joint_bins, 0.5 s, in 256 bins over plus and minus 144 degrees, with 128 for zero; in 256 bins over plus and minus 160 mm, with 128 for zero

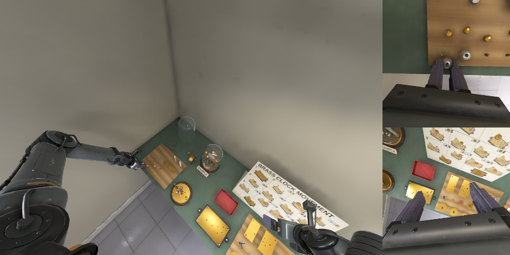R joints 88 62 -101 129 -70 -19 -46, 404 -248 347, 24 9 -97, 35 -94 0, 94. L joints 43 68 -116 74 -3 1 -98, 307 538 22, 27 -9 -96, -30 -95 0, 18. Torso joints 743. Base. Camera 221 40 967, 49 32 -81, 55 -84 0

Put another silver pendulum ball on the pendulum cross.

128 128 128 128 128 128 128 255 132 135 130 143 122 119 131 1 128 128 128 128
